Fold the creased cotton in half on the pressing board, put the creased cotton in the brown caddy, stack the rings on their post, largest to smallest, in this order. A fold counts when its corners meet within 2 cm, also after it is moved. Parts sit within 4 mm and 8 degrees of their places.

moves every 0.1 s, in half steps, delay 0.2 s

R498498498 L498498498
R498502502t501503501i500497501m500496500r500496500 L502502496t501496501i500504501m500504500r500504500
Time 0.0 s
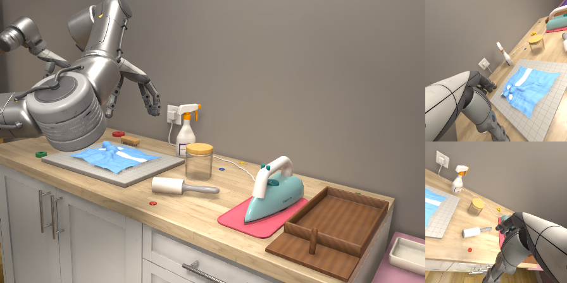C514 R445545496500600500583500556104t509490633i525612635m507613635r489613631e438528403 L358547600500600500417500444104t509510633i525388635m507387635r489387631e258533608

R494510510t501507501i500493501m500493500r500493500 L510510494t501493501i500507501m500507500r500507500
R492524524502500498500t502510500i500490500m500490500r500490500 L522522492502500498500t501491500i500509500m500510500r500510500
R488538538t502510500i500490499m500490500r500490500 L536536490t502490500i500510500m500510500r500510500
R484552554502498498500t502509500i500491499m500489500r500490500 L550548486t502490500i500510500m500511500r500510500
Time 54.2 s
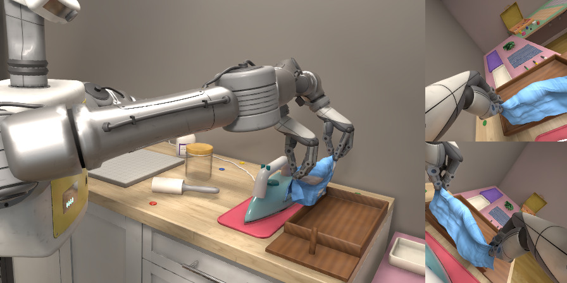C514 R555575482502600499591498458000t517541635i523556636m508555637r489551631e511519407 L592575523501600500412501547000t517456635i525444636m506445635r489449631e488553548

R490556508t504535484 L492514502t504468484
R498556502t504535484 L498518496t504468484
R508550496502502500500t504535484e498528512 L504518492t504468485
R518542490502504500500t504535484e498522508 L514522488t504468485
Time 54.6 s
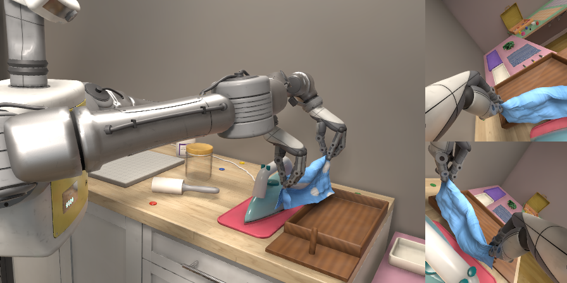C514 R551585486502600499591498459000t517541635i523556636m508555637r489551631e510524411 L589576526501600499412502547000t517456635i525444636m506445635r489449631e485555551

R528534482500506500500t504535484 L524524484502502500500t504468485
R536528476500506500500t504535484 L530524480t504468484
R540526472500506500500t504535484 L534524476500502500500t504468484
R540520472500506500500t504535484 L534526476500502500500t504468485
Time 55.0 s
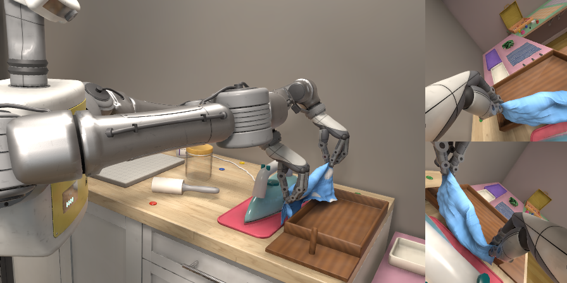C514 R555595484501600499590498457000t517541635i523556636m508555637r489551631e510529412 L592582524501600499412501548000t517456635i525444636m506445635r489449631e487557548

R540518472500508498500t504535484 L534528474t504468485
R540516472502508498500t504535484 L534528474500502498500t504468485
R540514472502508500500t504535484 L534530476500504498500t504468484
R540510470500508500500t504535484 L532530476t504468484
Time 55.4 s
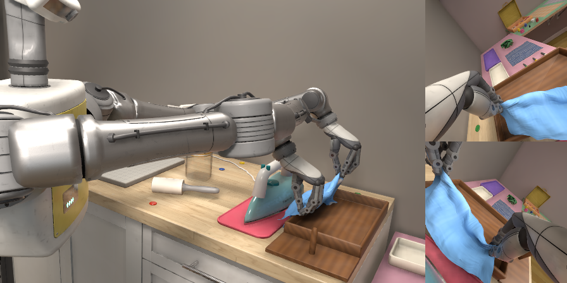C514 R564600479501600499588498452000t517541635i523556636m508555637r489551631e511533410 L600588519501600499413501549000t517456635i525444636m506445635r489449631e494558540

R538510470500506498500t504535484 L532530476502502498500t504468484
R536508470500506498500t504535484 L528528480t504468485
R534506472500506498500t504535484 L526526480t504468485
R530504476500506500500t504535484 L520528482500502500500t504468485
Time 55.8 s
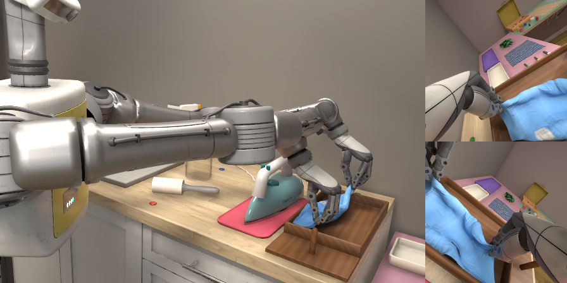C514 R574604472501600499585499447000t517541635i523556636m508555637r489551631e512536409 L608596514501600499414501551000t517456635i525444636m506445635r489449631e501559529

R524504478500506500500t504535484 L516526486t504468484
R518504480t504535484 L512524488t504468484
R514502484500502498500t504535484 L506520490t504468484
R508500490t504535484 L502514492t504468485
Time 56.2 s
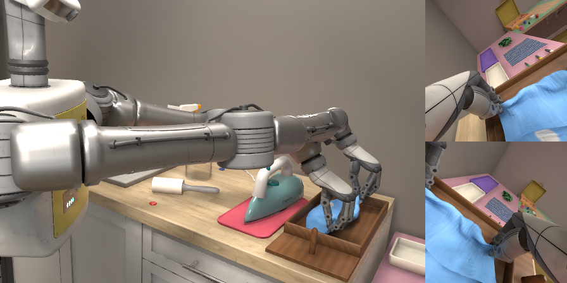C514 R580605468501600499583499444000t517541635i523556636m508555637r489551631e511538410 L613601511501600499414501552000t517456635i525444636m506445635r489449631e505559523

R502498494t504535484 L498508494t504468485
R498498496t504535484 L496502498t504468485
Rt504535484 Lt504468484
Rt504535484 Lt504468484
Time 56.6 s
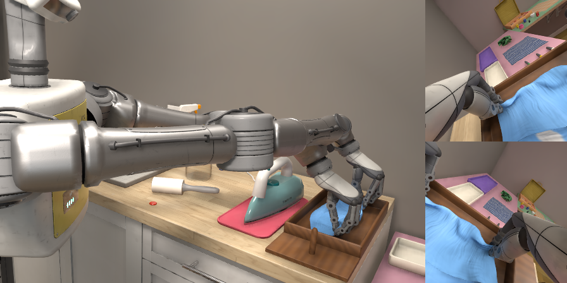C514 R583606466501600499582498443000t517541635i523556636m508555637r489551631e511539410 L615606510501600499414501552000t517456635i525444636m506445635r489449631e506559520

Rt504535484 Lt504468484
Rt504535484 Lt504468485
Rt504535484 Lt504468485
Rt504535484 Lt504468485
Rt504535484 L494496496t504468484
Rt504535484 Lt504468484
Rt504535484 Lt504468484
Rt504535484 Lt504468485
Rt504535484 Lt504468485
R496496496t504535484 L492496496t504468485
R494490496t504535484 L490488498t504468484
R490478498t504535484 L490478500t504468484
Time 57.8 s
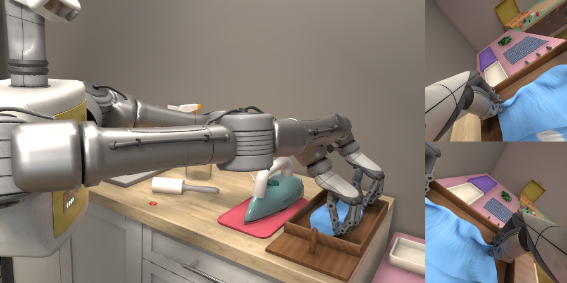C514 R583606466501600499582498443000t517541635i523556636m508555637r489551631e511539410 L615606510501600499414501552000t517456635i525444636m506445635r489449631e506559520

R486462500500498500500t504535484 L486462502500498498500t504468485
R482448500500494500500t504535484e506480486 L480448502t504468485
R478434502500492500500t504535484 L474434508500498500500t504468485
R474428506500494500500t504535484 L472426510t504468484
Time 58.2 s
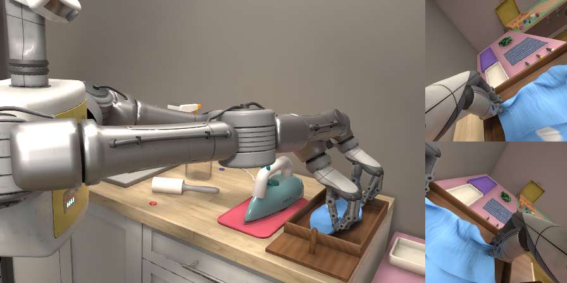C514 R582602467502600499583498444000t517541635i523556636m508555637r489551631e512536409 L614602511502600499414502551000t517456635i525444636m506445635r489449631e505559523

R466430510500492500500t504535484 L466426514500498500500t504468484e486474532
R458434516500492500500t504535484 L460432518t504468485e482474538
R452442522500492502500t504535484 L454440524500498502500t504468485
R446448526500490502500t504535484 L448444528500496502500t504468485
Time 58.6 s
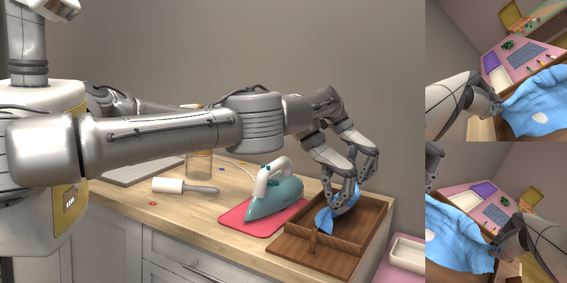C514 R577588469502600499586498448000t517541635i523556636m508555637r489551631e514528404 L608587513502600499413502550000t517456635i525444636m506445635r489449631e501556531

R442454530500490500500t504535484 L446450530t504468484
R440462530500490500500t504535484 L444456530498498500500t504468484
R442472530500492500500t504535484 L444468532t504468485
R444486530500494502500t504535484 L446478532t504468485
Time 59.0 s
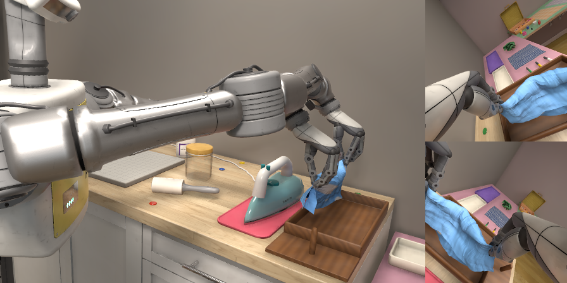C514 R565576476502600499589497455000t517541635i523556636m508555637r489551631e512519405 L597575521502600500412502548000t517456635i525444636m506445635r489449631e491552545

R450500528t504535484 L450492530500498502500t504468485
R456516524500498500500t504535484 L454506526t504468484
R466530520502498500500t504535484 L466516520t504468484
R476542514t504535484 L476526512t504468485
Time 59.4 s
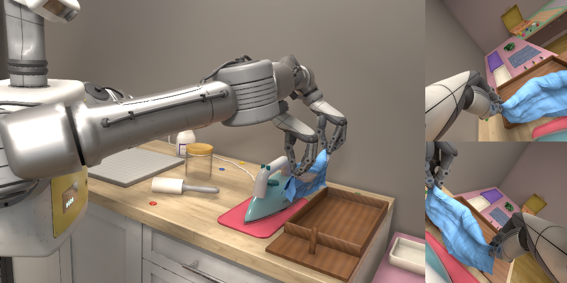C514 R554574483502600499591498459000t517541635i523556636m508555637r489551631e510518409 L586571528502600499411502546000t517456635i525444636m506445635r489449631e482553553

R490552506t504535484 L486534504t504468485
R496558502t504535484 L496538500t504468485
R504556496t504535484e498526514 L506538494500502500500t504468484
R512548490500502500500t504535484 L512538490t504468484
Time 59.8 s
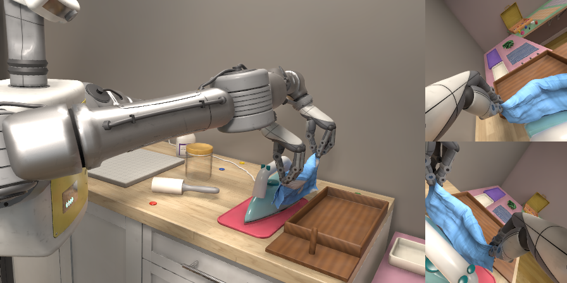C514 R550582486502600500591498459000t517541635i523556636m508555637r489551631e509522411 L582577531501600499411502546000t517456635i525444636m506445635r489449631e478556556

R522536486500504500500t504535484 L522536484t504468485
R530530482500506500500t504535484 L530534478t504468485
R536526478500506500500t504535484 L536532474500502500500t504468485
R538522476500506500500t504535484 L538530474t504468484
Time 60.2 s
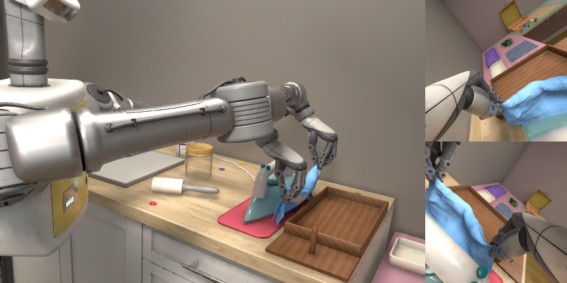C514 R553593485501600499591498458000t517541635i523556636m508555637r489551631e510527412 L585585529501600499412501547000t517456635i525444636m506445635r489449631e480560554

R538518474502506500500t504535484 L538530474502502498500t504468484
R538518474502506498500t504535484 L538526472502504498500t504468484
R538516472500508498500t504535484 L540524472t504468485
R538514470500508500500t504535484 L540522470t504468485
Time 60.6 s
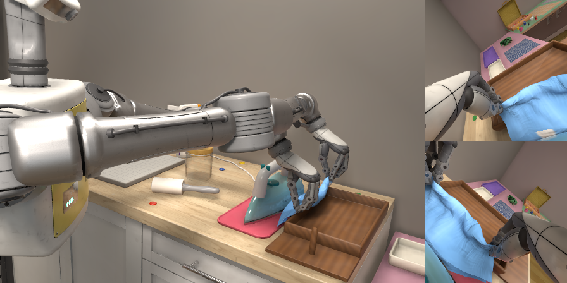C514 R562599480501600499589499454000t517541635i523556636m508555637r489551631e511531411 L594593524501600499412501548000t517456635i525444636m506445635r489449631e487562546

R540512470500508500500t504535484e500528502 L538522470500502498500t504468485
R540510468500506498500t504535484 L538518470t504468484
R536510470500506498500t504535484 L536518472500502500500t504468484
R536506472500506498500t504535484 L534514474t504468484
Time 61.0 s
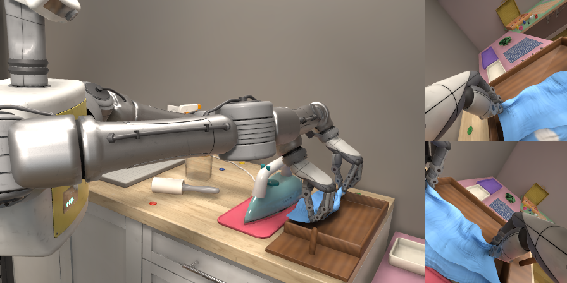C514 R571602475501600499586499449000t517541635i523556636m508555637r489551631e512535409 L603598518501600499414502550000t517456635i525444636m506445635r489449631e495563537

R532504474500506500500t504535484 L530512474t504468485
R528504476500506500500t504535484 L528512476502500498500t504468485
R522504480t504535484 L522512480t504468485
R516502484500502498500t504535484 L516510484t504468484
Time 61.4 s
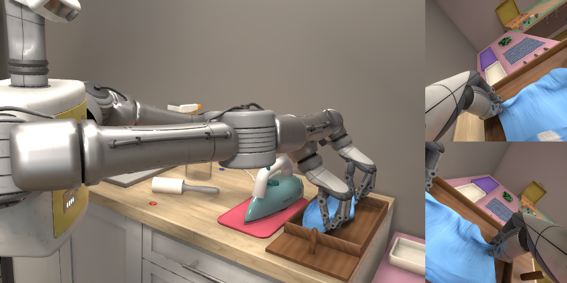C514 R579605469501600499584499445000t517541635i523556636m508555637r489551631e512537409 L611603513500600498414501551000t517456635i525444636m506445635r489449631e503561527

R510500488t504535484 L508506488t504468484
R504500492502502498500t504535484 L502502492t504468484
R500498494t504535484 Lt504468485
Rt504535484 Lt504468485
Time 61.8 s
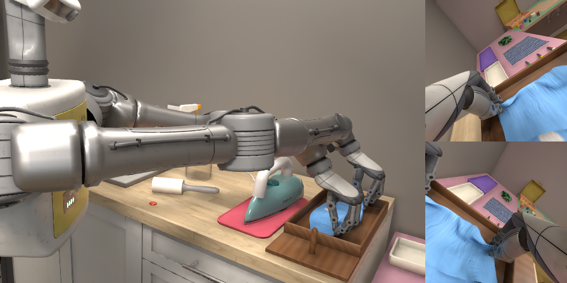C514 R583606466501600499582498443000t517541635i523556636m508555637r489551631e511538410 L615605510501600499414501551000t517456635i525444636m506445635r489449631e507559519

Rt504535484 Lt504468485
Rt504535484 Lt504468484
Rt504534484i498480491 Lt504468485i495520491m500508496r500499500
R496496496t502523490i500492496m498495495r500507501 L494496496t502480491i498509497m500501498r500493501
R496494496t499500497i502507499m499512500r500519502 L494494496t499503498i500492500m500489500r500483501
R496492496t497484499i501513499m499520499r500522501 L494492496t497519500i500481500m500479501r500481500
